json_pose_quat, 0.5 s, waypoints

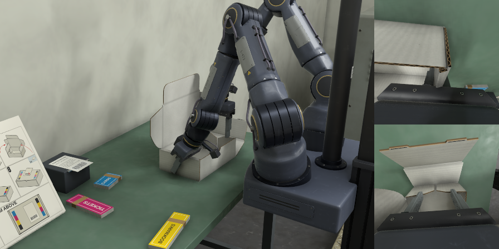R 430 -139 861, 0 0 -100, -100 1 0, 70. L 446 100 802, 47 1 -88, -1 100 1, 11. Base. Camera -388 1267 1483, 53 -78 -34, -82 -57 1
{"right": {"position": [0.430, -0.139, 0.861], "rotation": [0.001, 0.704, -0.710, 0.000], "gripper": 0.070}, "left": {"position": [0.446, 0.100, 0.802], "rotation": [0.243, -0.004, 0.970, 0.004], "gripper": 0.011}, "base": [0.000, 0.000, 0.000]}

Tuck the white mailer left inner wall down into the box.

{"right": {"position": [0.430, -0.139, 0.857], "rotation": [0.000, 0.705, -0.710, 0.001]}, "left": {"position": [0.448, 0.097, 0.806], "rotation": [0.260, 0.001, 0.966, -0.001], "gripper": 0.009}}
